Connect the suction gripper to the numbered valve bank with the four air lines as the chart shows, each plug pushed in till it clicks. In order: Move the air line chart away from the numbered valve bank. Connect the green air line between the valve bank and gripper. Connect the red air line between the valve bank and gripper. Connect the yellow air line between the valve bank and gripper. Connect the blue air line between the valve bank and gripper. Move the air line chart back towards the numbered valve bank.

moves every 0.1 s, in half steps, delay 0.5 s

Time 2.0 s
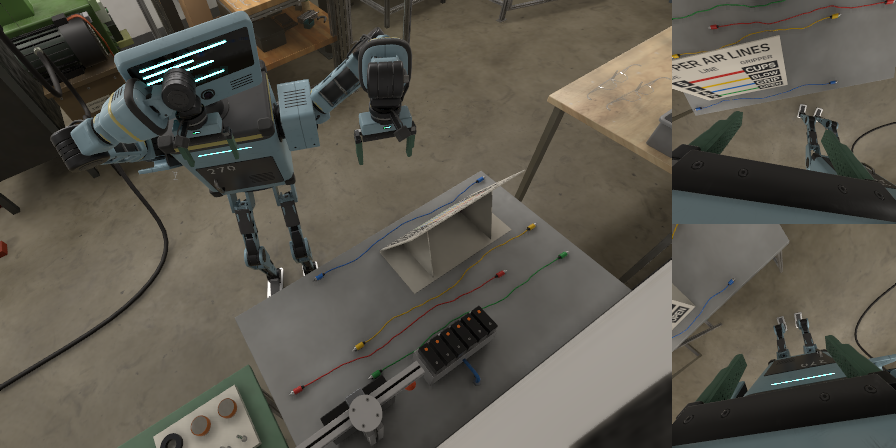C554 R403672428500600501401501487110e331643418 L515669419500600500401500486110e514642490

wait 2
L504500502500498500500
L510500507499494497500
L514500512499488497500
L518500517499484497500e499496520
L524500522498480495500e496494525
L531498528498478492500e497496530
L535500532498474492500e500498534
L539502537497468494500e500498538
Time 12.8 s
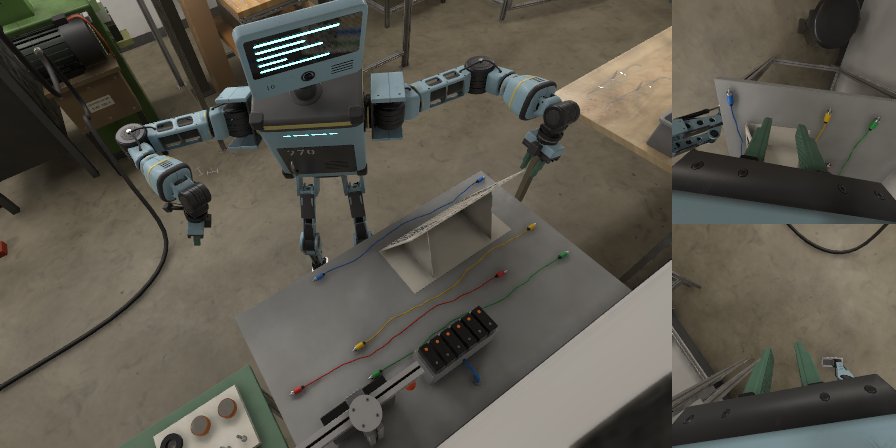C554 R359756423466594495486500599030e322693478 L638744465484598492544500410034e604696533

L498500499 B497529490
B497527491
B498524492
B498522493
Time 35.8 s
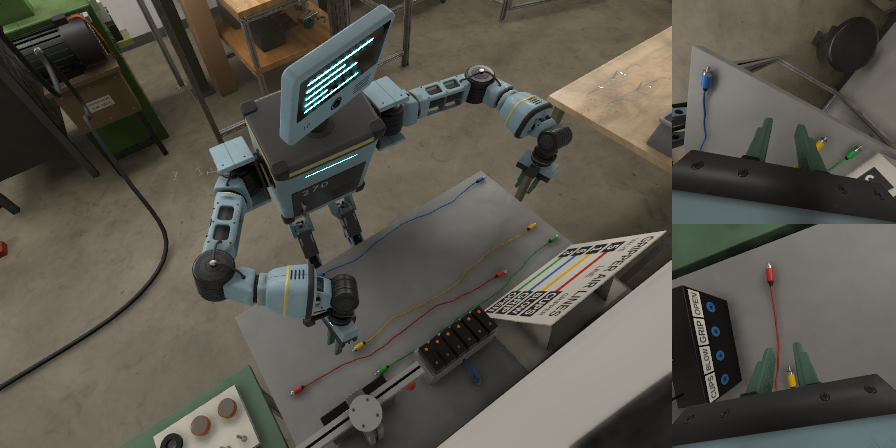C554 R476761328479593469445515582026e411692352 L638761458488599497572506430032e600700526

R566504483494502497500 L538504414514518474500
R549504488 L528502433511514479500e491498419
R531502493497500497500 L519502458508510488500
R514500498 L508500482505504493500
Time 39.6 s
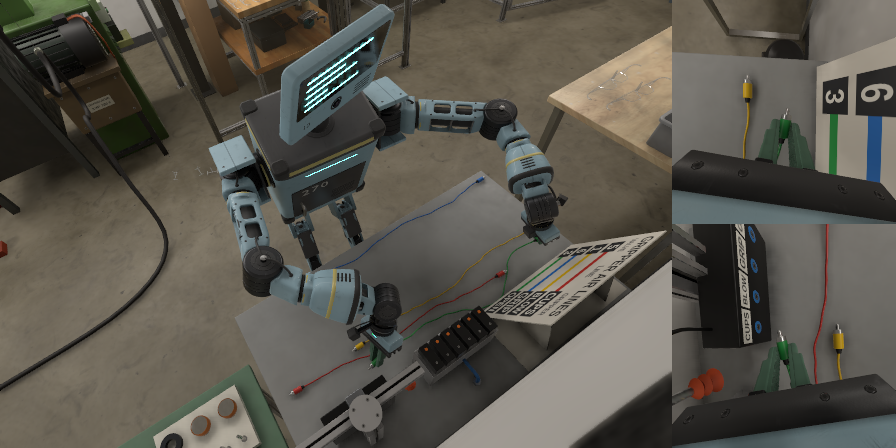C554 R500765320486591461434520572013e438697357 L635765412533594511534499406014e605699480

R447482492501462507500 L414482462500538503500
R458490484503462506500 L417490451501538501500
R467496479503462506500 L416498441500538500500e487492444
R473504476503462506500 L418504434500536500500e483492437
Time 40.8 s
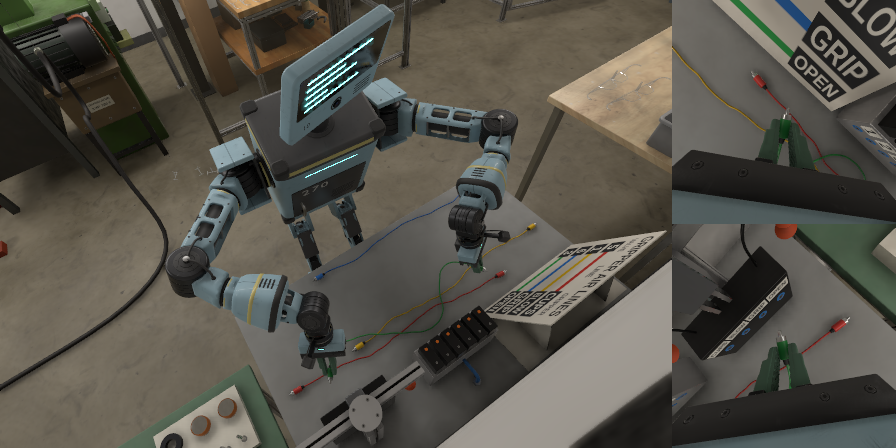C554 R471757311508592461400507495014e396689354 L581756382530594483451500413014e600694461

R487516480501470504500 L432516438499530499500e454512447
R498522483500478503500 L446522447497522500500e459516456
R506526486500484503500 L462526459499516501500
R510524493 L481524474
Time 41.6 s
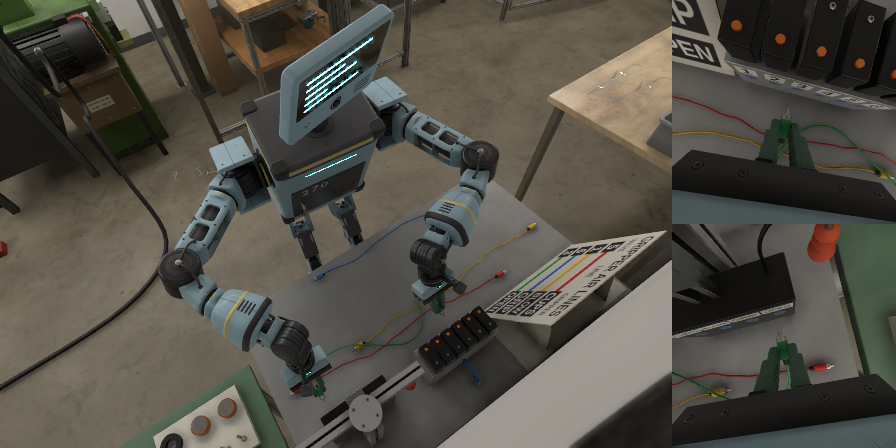C554 R464763301519594470414501449014e390692355 L549762354519594471416500445014e582697434

L500500500
R499504499 L501502499
R496514487501500501500 L513514493503500500500
R497522476503498503500 L525522485506498500500
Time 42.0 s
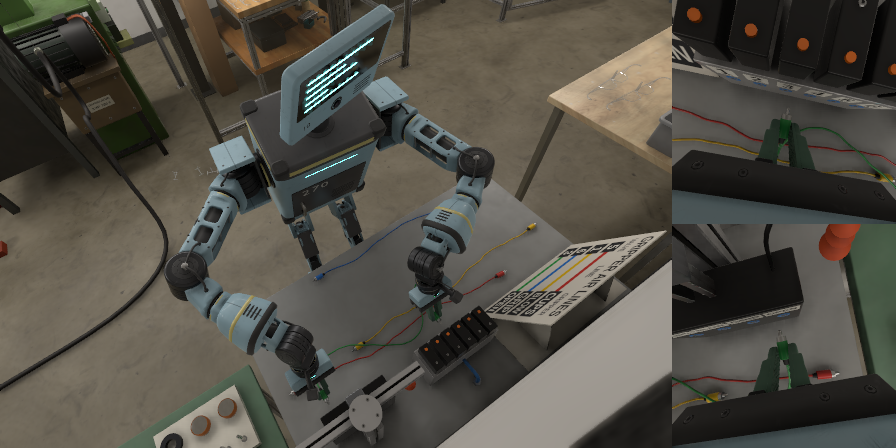C554 R466766300518594470415500447014e392694354 L547765351518594471415499447014e579700431

R501516475 L525518483
R506504480 L515506484
R508498488 L508500488
R506498489 L505498490
R505500490 L505500490
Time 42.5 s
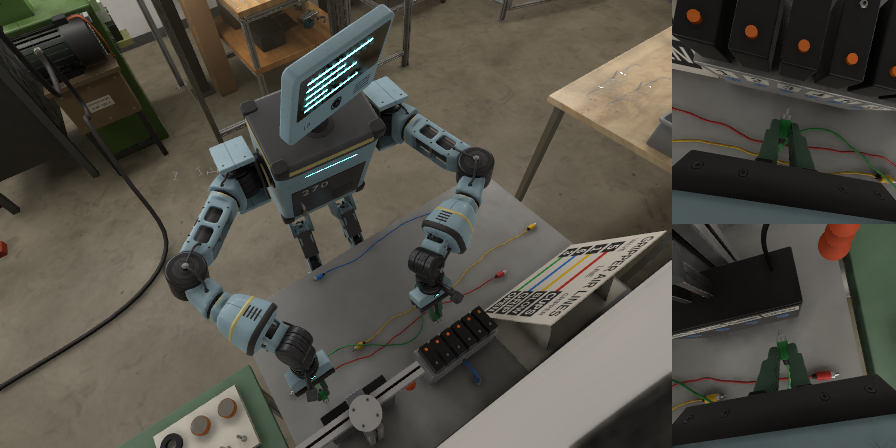C554 R466767299518594471415500447014e393695354 L548766351518594471415500447013e578701431

R506500492 L507500490
hold
hold
hold
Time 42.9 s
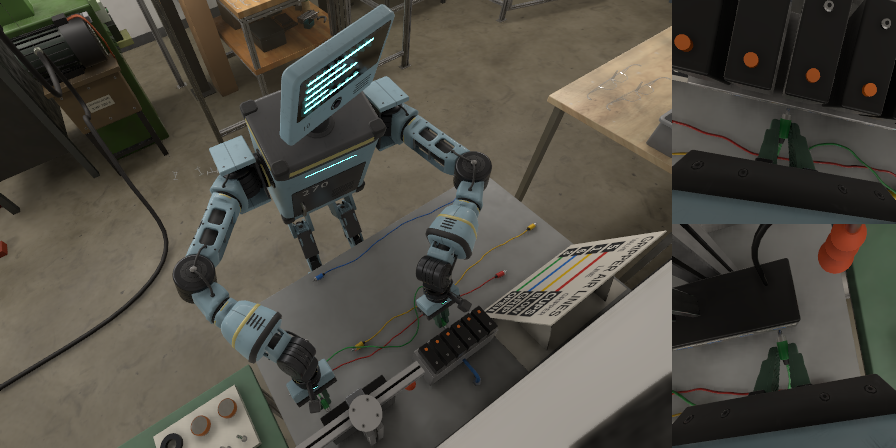C554 R467769295518594472415500447014e397697353 L552768347518595473416501446013e577703430

R506500489 L507502490
R509500486 L509500486
R511500485 L511500482
R511500482 L512500481
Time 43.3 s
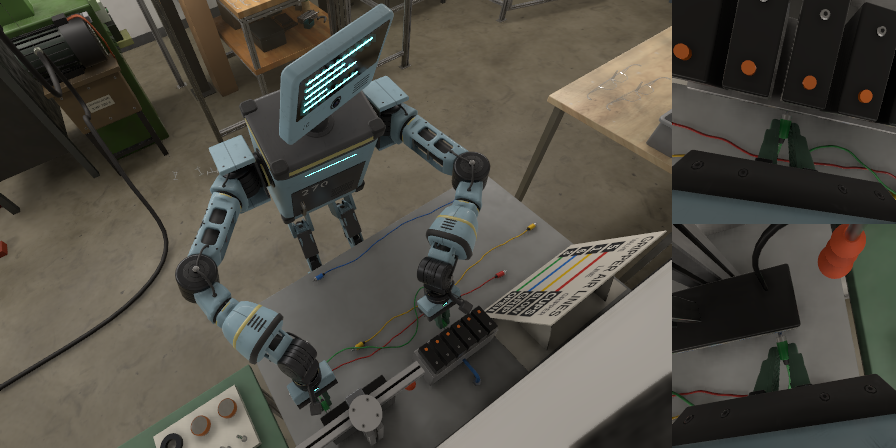C554 R467769294517594472415500447013e398697353 L552768346518595474416501446013e576703429

R512502481 L512500481496500498500
L511500482
R509502486
hold
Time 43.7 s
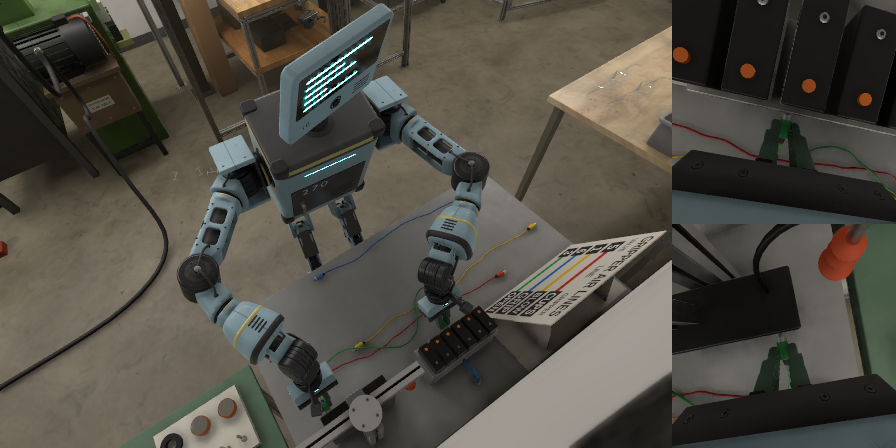C554 R467769294517595473415500447013e399697353 L553768346517595474416501446013e576703429

hold
R506500492 L506500489
R502500496 L503500494
R500500500 L501500499
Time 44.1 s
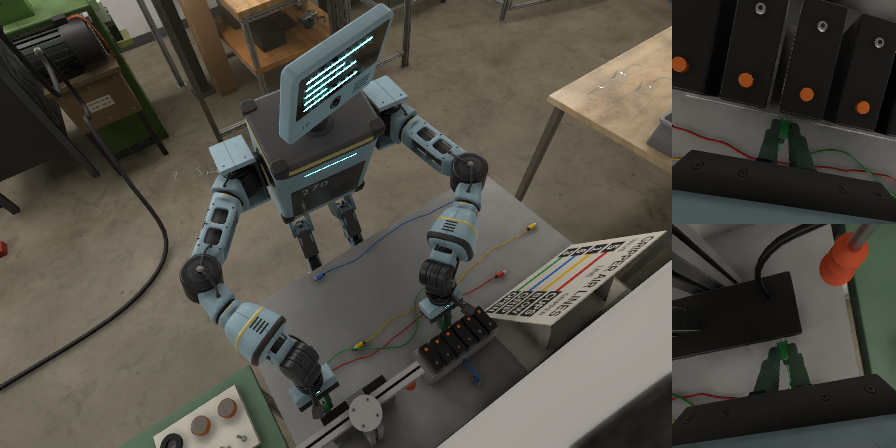C554 R468769293517595473415500447013e401698353 L553768345517595474416501446013e575703428

R499500501499500499500 L500500500
R500500503 L499500501
hold
hold
R499500501500500500513 L499500501500500500512
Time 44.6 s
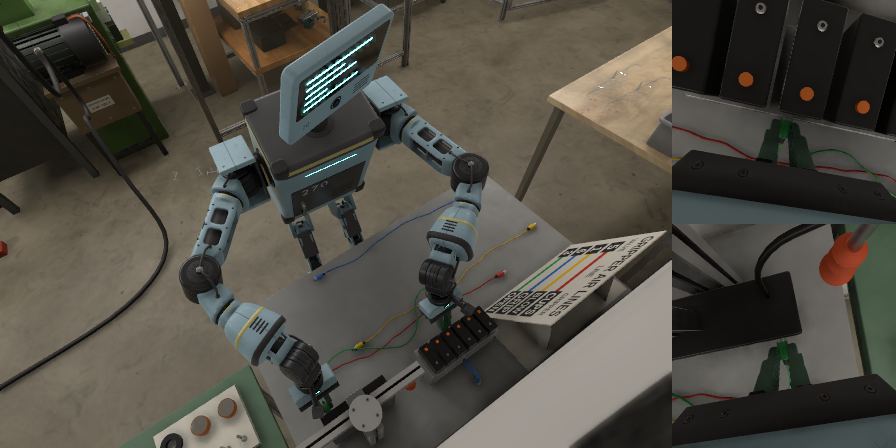C554 R468769293517595473415499447013e400698353 L553768345518595474416501446013e575703429

hold
hold
hold
R500494503 L500494500
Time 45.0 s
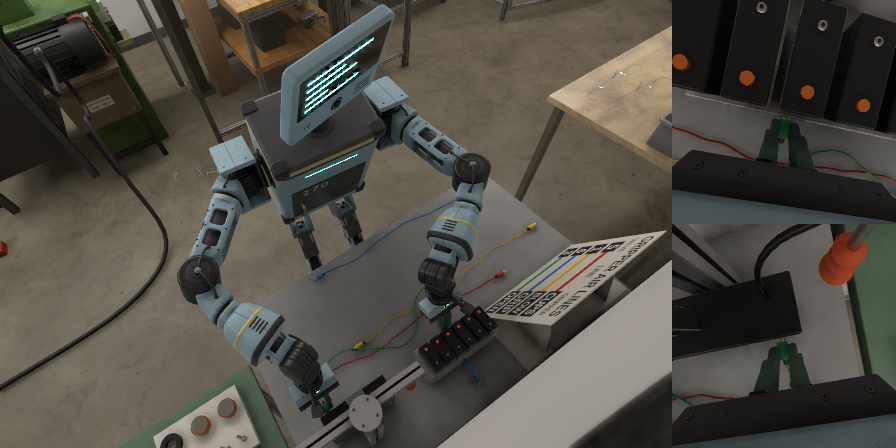C554 R468769293517594472415500447013e399697353 L553768345518595473416501446013e576703429

R498484504 L500484503
R495470507500502500500 L500470508500498500500e507476505
R493458510500506500500e487472504 L502460514500496500500
R488460511500514500506 L509460522500488500506
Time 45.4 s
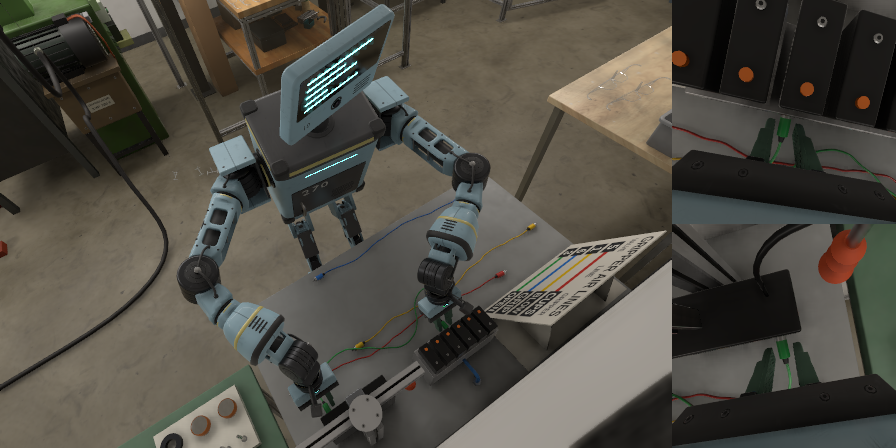C554 R468769293517594472415500447026e399697353 L553768345518595473416501446025e576703429

R485472511500524500500 L520470531500480500500
R484490509501530501500 L534486537500474500500
R484498506500534500500 L544496541500468500500
R484504506500538500500 L549502545500464500500
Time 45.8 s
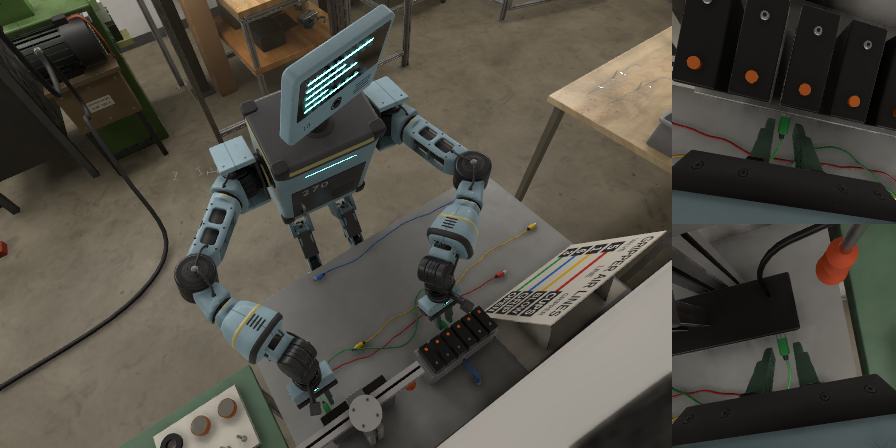C554 R467766294517594472415500447026e397696353 L553764346518594473416501446025e577701430

R483506508500540500500 L548504546500464500500
R483504508500538500500 L548506546501464499500e524494527
R483506508500538500500 L548506546501464499500
R481506509500540500500e506490500 L548504546500464500500
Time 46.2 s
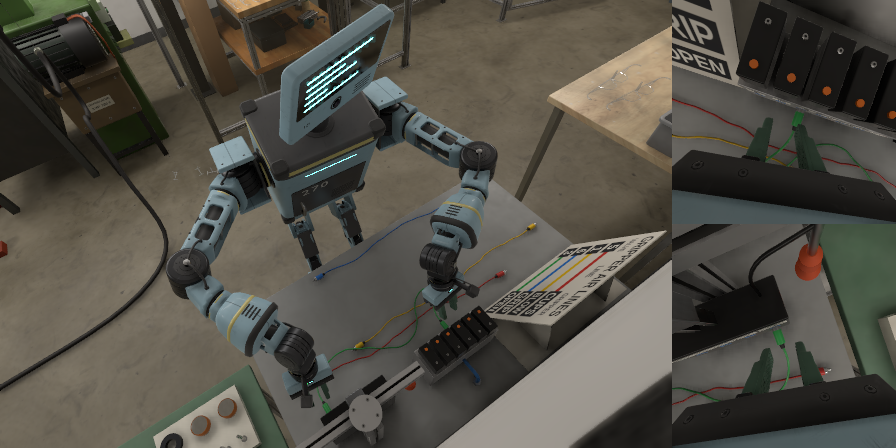C554 R464759296512594469408499461032e395691354 L557758352522594475424500435031e581696434

R484504509500538500500e510490499 L549504545500466500500
R484504509500538500500 L548506543501466499500
R481510509500538500500 L546506539501464499500
R483506508500540500500 L544504533500464500500
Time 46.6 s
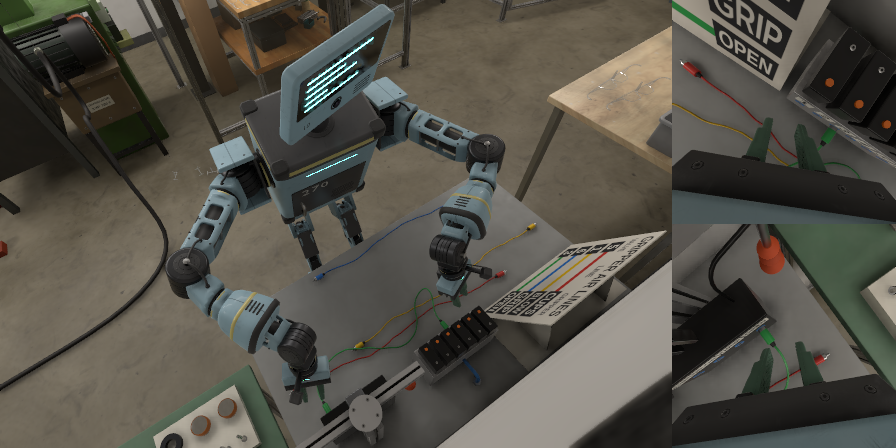C554 R461760297503594467401500489032e395691354 L567759362528594482444500417031e587696440

R484506509500540500500 L541504527500464500500
R485504511500538500500 L541506524500464500500
R484504509500538500500 L542506522500464500500
R483506511500538500500 L542506522501464499500e505498509
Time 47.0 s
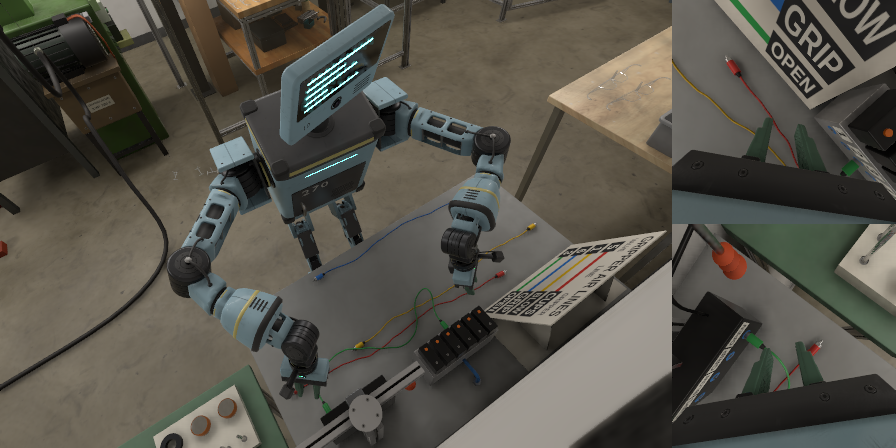C554 R457761299493594467402500518032e396689354 L578760372532594489468500405031e592696447

R483506511500538500500 L540504523501464499500e504496507
R483506511499538501500 L540502523500464500500
R484504509499540501500 L539504521500464500500
R485508511500538500500 L539508521501466499500
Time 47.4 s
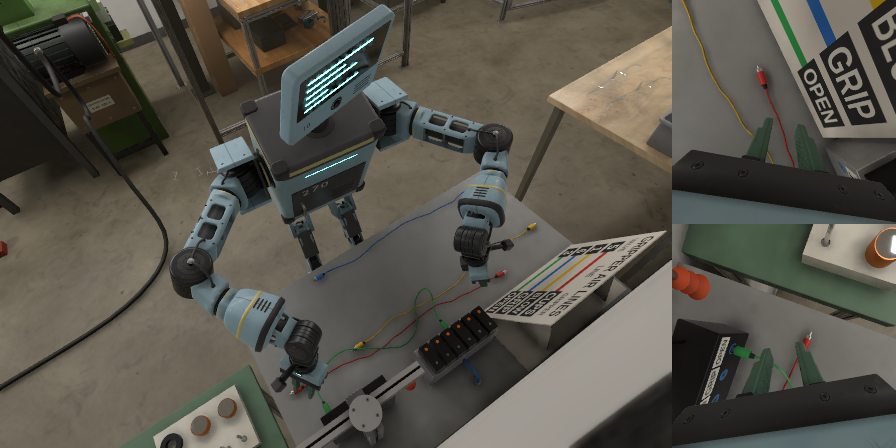C554 R453763301484594470411500546032e397690354 L587761378534594498494500400031e595698451

R487504509500534500500 L536504519500470497500
R488504508500526500500 L529502514499476499500
R493502507500518500500 L518502511500482500500
R494502503500512500500 L511502506500490500500
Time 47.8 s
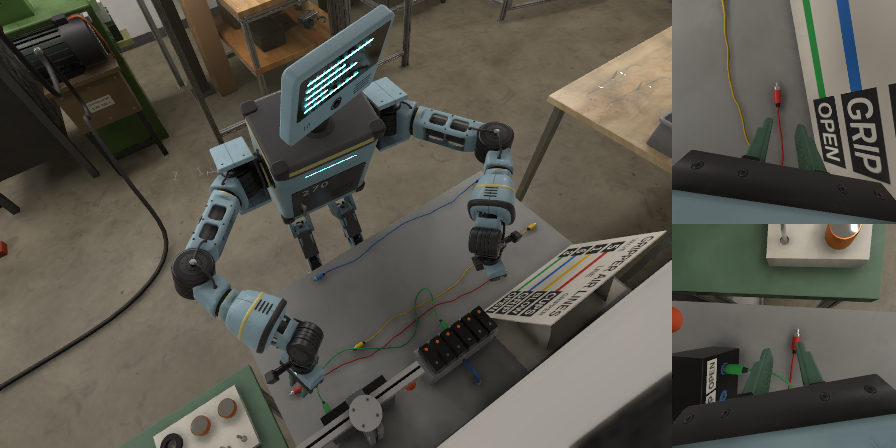C554 R450764304476594475428500570032e398690353 L596761383533594507522500402031e596698453

L504500502
R500500500
hold
hold
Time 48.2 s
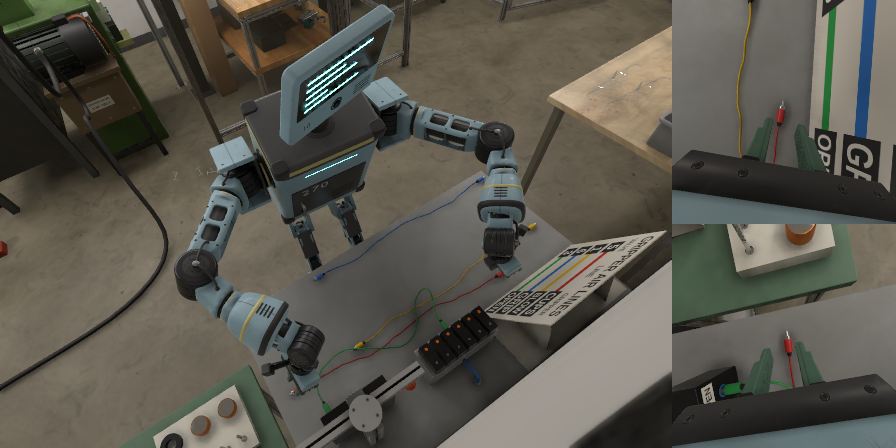C554 R447765305471594481446500584032e399692353 L603763387532594514541500409031e597699454

R500514500 L499514501
R503530500 L500530503500502500500
R503550500501502499500 L501552504
R504558502501504499500 L501560504500504500500e497520497
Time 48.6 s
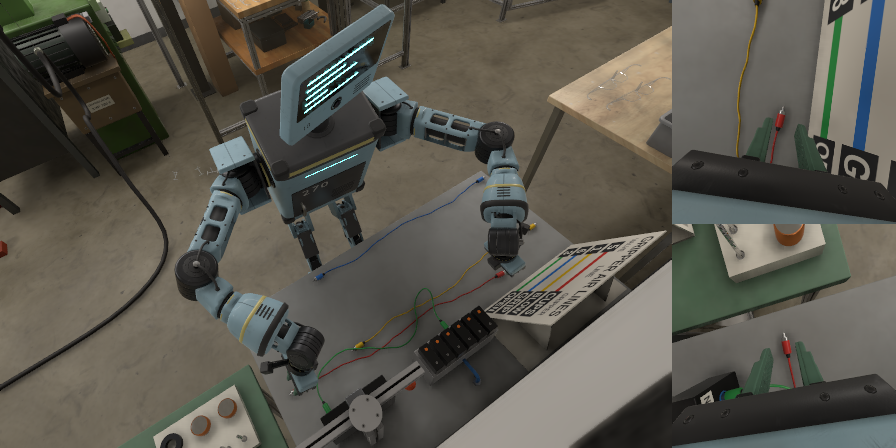C554 R446765306470594483453500588032e400692353 L605763388530594516547500412031e597699455

R501556501 L498558504
R500542500 L500542500
R501526501 L500528500
R501512501 L500512500
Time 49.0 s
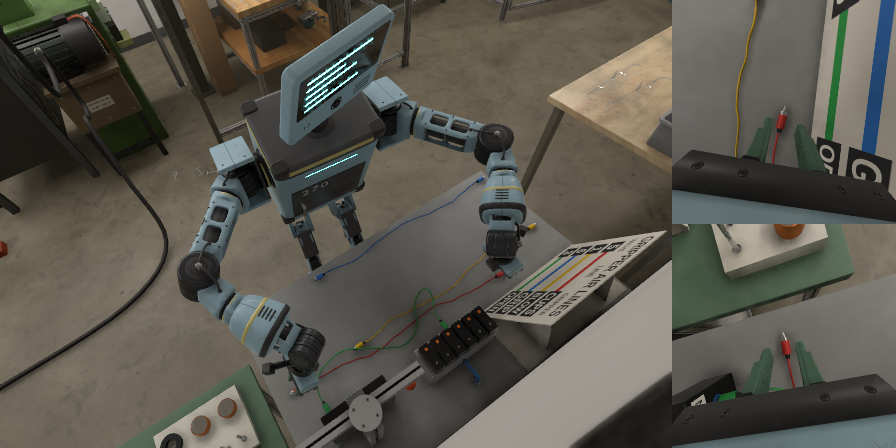C554 R446769306470594484453500588032e400693353 L604767388531594516546500411031e597701455

hold
hold
hold
R500504500500500500468 L500504500501500501468
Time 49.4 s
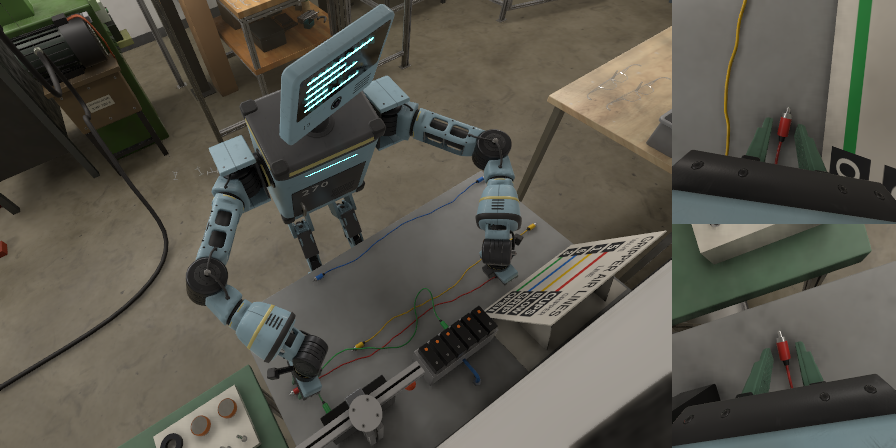C554 R447779306470594485454500589032e403699353 L604778389531594516545500411031e596705454

hold
R503502497
hold
hold
hold
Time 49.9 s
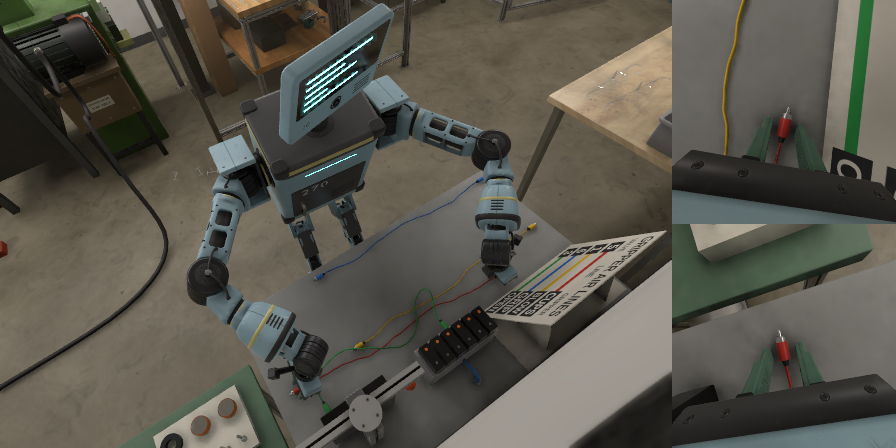C554 R447780306470594484454500589032e403700353 L605778389531594515545500411032e596706454

hold
R504494502 L496494501
R508484503 L490484498
R515468508500496500500 L481468491500504500500
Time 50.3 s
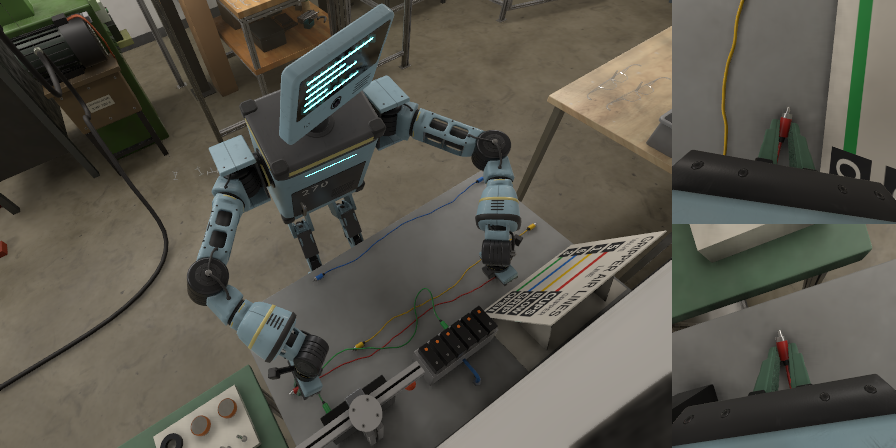C554 R447780307469594485454500589014e403700353 L605778388531594515545500411013e596706454

R519460512500490500500e503472500 L469460490500508500500
R522456512500484500500 L459456488500516500500
R522458512500476500500 L454458488500522500500
R521462511500468500500 L448462488500528500500e499476496
R517468509500464500500 L445468491500532500500e499476496
R517472509501464501500 L444470492500534500500
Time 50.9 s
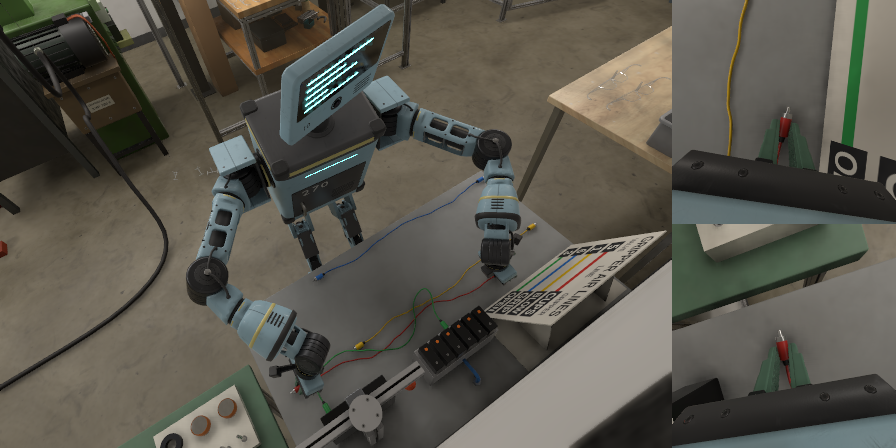C554 R449777307470594484453500588014e403698352 L602775388531594515544500410013e596705453

R517470509500462500500 L444472492501534501500
R517472509500462500500 L442472490501534501500
R517472509500462500500 L442472490500534500500
R519476509500462500500 L444474486500534500500
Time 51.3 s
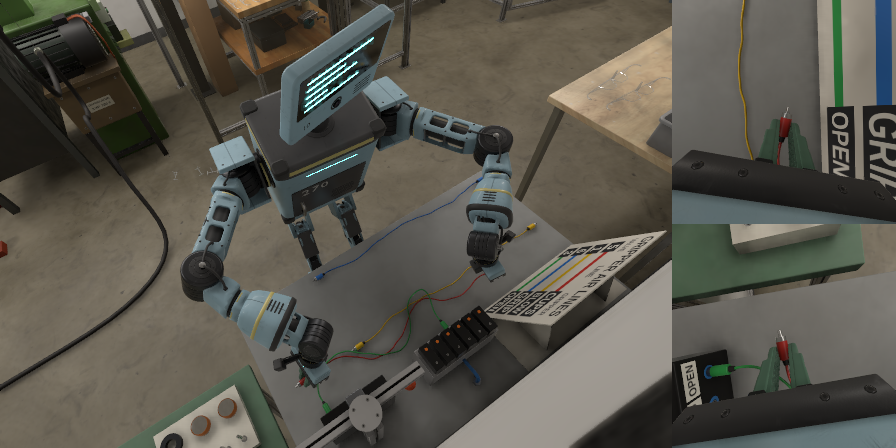C554 R453769310472594480441500581014e402692353 L594767386533594511532500405013e596700453

R522480509500462500500 L446480482501534501500e488484484
R528486510500460500500 L444486475500534503500e483486475
R534492507500460500500 L446492465499534501500
R538502509500462500500 L447502457500534500500
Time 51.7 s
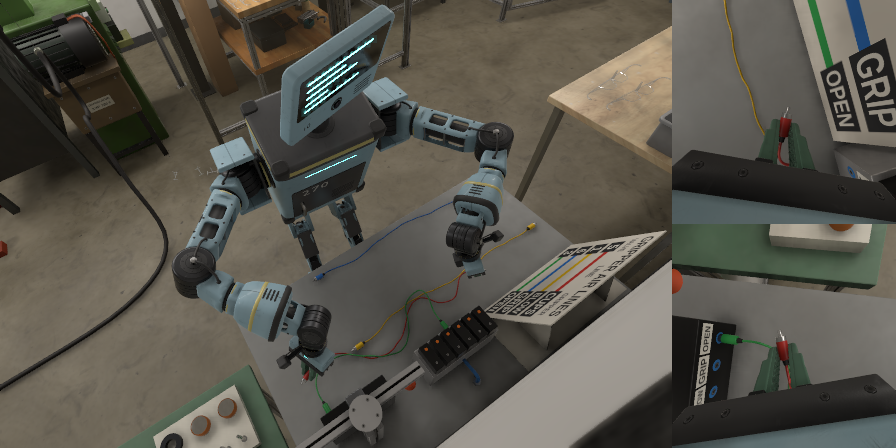C554 R457761312480594472419500558014e399689354 L581760384535594502504500400013e595697451

R542504507500462500500 L447504448500534500500
R544508509500462500500e517498498 L447508445500534500500
R545508508500462500500 L446510447499534501500
R545508508500462500500 L447508448499534501500
